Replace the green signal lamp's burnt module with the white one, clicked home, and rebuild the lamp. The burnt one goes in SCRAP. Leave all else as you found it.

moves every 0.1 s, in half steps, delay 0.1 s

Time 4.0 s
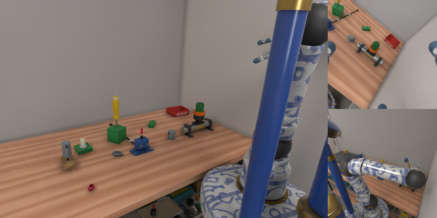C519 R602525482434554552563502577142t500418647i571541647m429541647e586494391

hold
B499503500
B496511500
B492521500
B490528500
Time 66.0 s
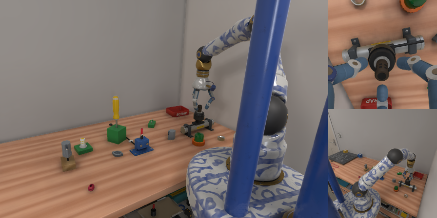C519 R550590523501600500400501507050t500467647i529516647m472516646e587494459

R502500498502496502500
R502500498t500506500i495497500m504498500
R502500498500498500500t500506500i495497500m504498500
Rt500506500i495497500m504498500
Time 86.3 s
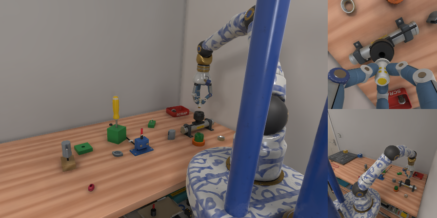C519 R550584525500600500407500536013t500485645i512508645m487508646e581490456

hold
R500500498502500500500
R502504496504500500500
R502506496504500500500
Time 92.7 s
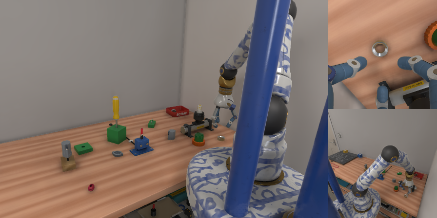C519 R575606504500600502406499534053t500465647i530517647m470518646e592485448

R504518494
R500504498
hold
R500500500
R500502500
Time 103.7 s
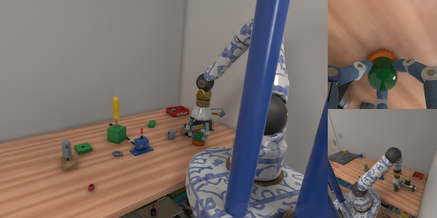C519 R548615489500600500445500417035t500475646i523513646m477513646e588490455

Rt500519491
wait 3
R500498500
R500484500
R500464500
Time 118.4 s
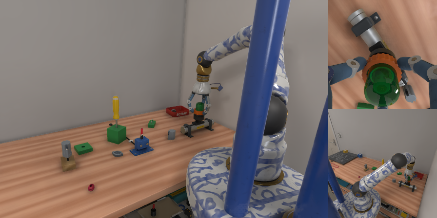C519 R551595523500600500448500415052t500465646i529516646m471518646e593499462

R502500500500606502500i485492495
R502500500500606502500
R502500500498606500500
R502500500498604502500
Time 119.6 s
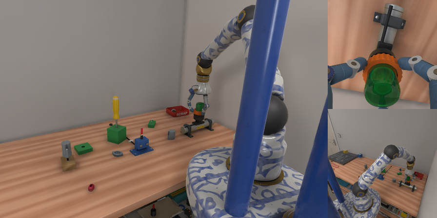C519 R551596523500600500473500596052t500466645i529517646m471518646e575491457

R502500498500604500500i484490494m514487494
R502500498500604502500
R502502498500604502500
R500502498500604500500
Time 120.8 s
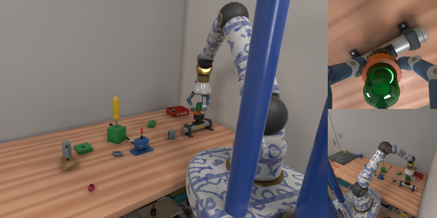C519 R551596523500600501589500454052t500465646i529516646m471516645e558489454

R498502498500584500500
R498502498500562500500
R500502498500534500500
R500502500
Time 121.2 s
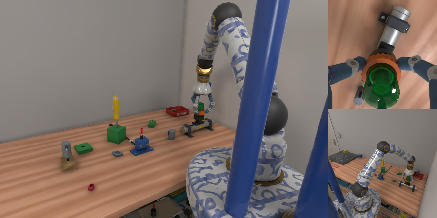C519 R551596523500600501546501411052t500465646i529516646m471516645e553490453

hold
hold
R498502498500496500500t500507499i493496498m507495498
R498502498500494500500t500499500i500499500m501500500
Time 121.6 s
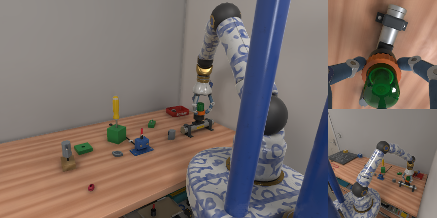C519 R551596523500600501541501409052t500464646i529517645m470516645e552490453

R500502500498492500500i501500500m499500500
R500502500498492500500t500499500i501501500m499501500
R498502500500492500500t500499500i501501500m498501500
R500500500500492500500t500498500i502501500m498502500
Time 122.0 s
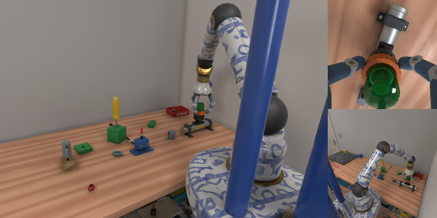C519 R551596523500600500545500411056t500462646i530518646m469517646e553490453

R500500500500480498500t500497500i503501500m498502500
R500500500500462498500t500499500m498501500e516496503
R500500500502434500500t500499500i503502500m498502500
R502498500502410500500t500499500
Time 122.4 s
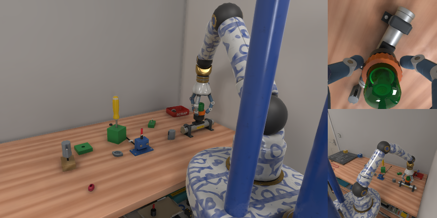C519 R551596523500600500563500422062t500460646i533519646m466518646e554490454

R500498500500398500500i502501501m498502501
R498498500500396500500t500499501i502501501
R500500500500396500500
R500500500500396498500t500499500
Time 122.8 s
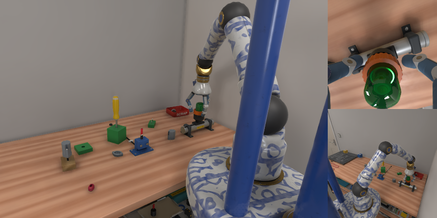C519 R551596523500600500599500485066t500459647i536521647m464521646e560489454

R500500500500396498500
R500500500500396500500
R502498500500394500500
R502498500502396500500
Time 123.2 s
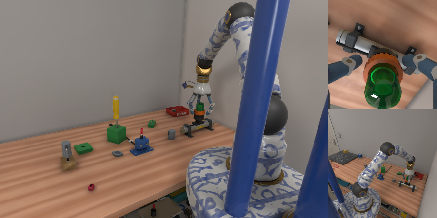C519 R551596523500600500581500558067t500458646i536521647m464521647e565489455

R500500500502396500500e532502506
R500500500500396498500
R500500500500396498500
R500498500500398500500
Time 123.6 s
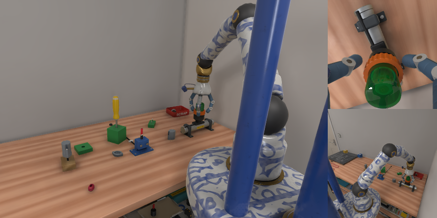C519 R551596523500600500517500598067t500458646i536521647m464521647e571490456

R500498500500396500500
R500500500500396498500
R500500500500396498500e532510506
R500500500500396498500
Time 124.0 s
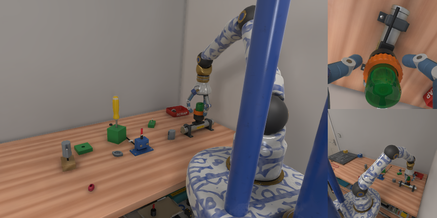C519 R551596523500600500444500583067t500458646i536521647m464521647e577491458

R502500500500396500500
R500500498500396500500
R500500500502396500500
R500498500502396498500
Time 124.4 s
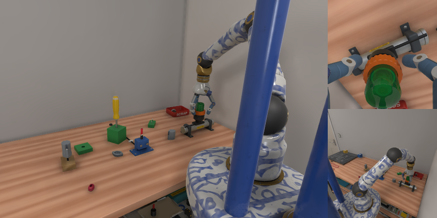C519 R551596523500600500402500521067t500458646i536521647m464521647e583493459

R500500500500396498500
R500500500500396498500e533520510
R500500500500396498500
R500498500500396500500
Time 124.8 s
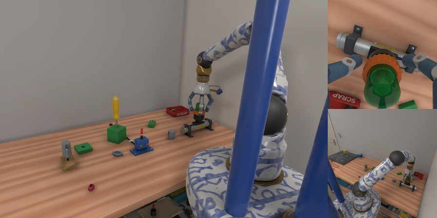C519 R551596523500600500415500447067t500458646i536521647m464521647e589496461

R500500500500396500500
R502500500502400500500
R500500498502416498500
R500500498500440498500
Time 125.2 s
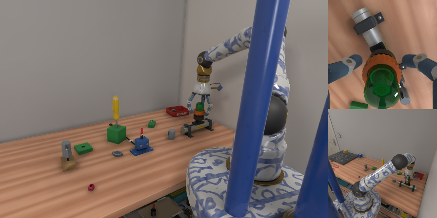C519 R551596523500600500473500404067t500458646i536521647m464521647e595500462

R498500500500466500500
hold
R500498500500498500500
hold
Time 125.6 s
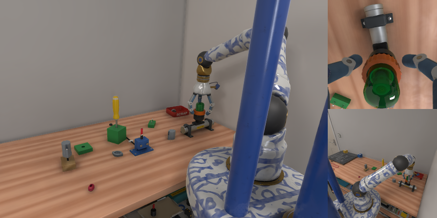C519 R551596523500600500494500400067t500458646i536521647m464521647e597501463

R500500500
Rt500502500i497498500m502499500
R500500500500504500500t500508500i493496500m507496500
Rt500502500i499499500m501499500
R500500500500506500500t500505499i494496498m507496498
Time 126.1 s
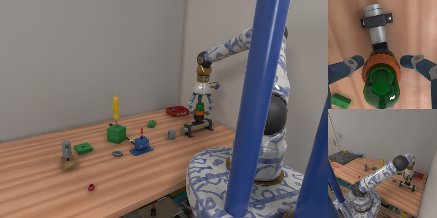C519 R551596523500600500493500400059t500463646i532519647m467519647e596501463

R500500500500508500500t500510498i487493496m513493496
R500500500500520500500t500515496i481489493m519489493
R502500500500538502500t500514496i483491494
R502500498498566502500m517489494e490492497
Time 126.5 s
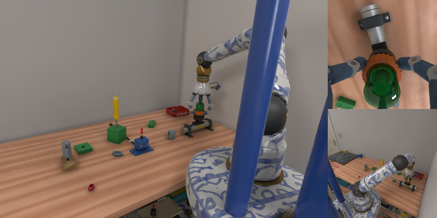C519 R551596523500600500482500402052t500465646i529516645m470518646e596501463

R500500500498590500500
R500500500498602500500i485491495
R500500500500604502500
R500500500500606502500
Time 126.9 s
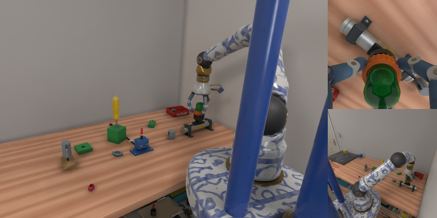C519 R551596523500600500426500433052t500465646i528516646m470518646e592498461

R502500500498606500500
R502500500498604500500e478488495
R502500500500604502500
R502500498500604502500
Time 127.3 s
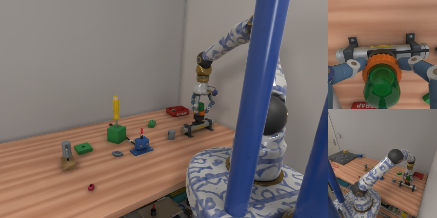C519 R551596523500600500400500504052t500466646i529517646m471518646e586495460

R500502498498604500500i483491494m516487494
R500502500498606500500
R502500500500606500500
R502502498500604502500
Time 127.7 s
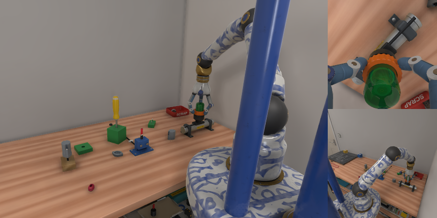C519 R551596523500600500432500573052t500466646i529517646m470518646e580492459

R502502498500604502500
R502502498498604500500
R502502498498604500500e478498497
R502502498500604502500
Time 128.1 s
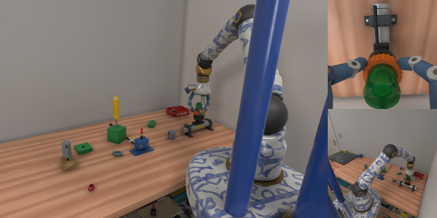C519 R551596523500600500501500600052t500466646i529517646m471518646e573490457

R502502498500606502500
R502502498498606500500
R502502498498606500500
R500502498500606500500
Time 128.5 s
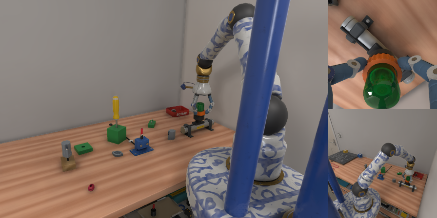C519 R551596523500600500571500571052t500466646i529517646m471518646e568490456

R500502496500606502500
R500504496498604502500
R500504498498604500500i482492494m514487494
R500504498498606500500
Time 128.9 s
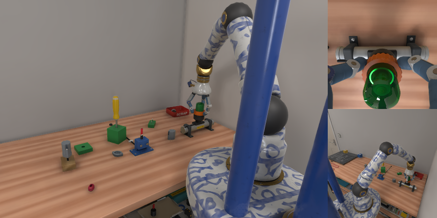C519 R551596523499600500600501501052t500465646i529516646m471518646e562489455

R500504496500606500500e478502495
R500504496500604500500
R498504498498600500500
R498504498498584502500
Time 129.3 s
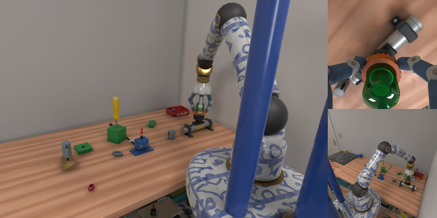C519 R551596523500600500573500431052t500465646i528516646m470516646e557490454

R498504498500562502500
R498504498500534500500
hold
hold
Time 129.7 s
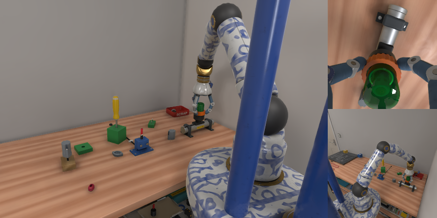C519 R551596523500600500541500409052t500465646i528516646m470516646e553490453

hold
R500500500500500500500
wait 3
R498502500500496500500t500508498i491495497m510493497
R498504498500494500500t500501500i498499500m502499500
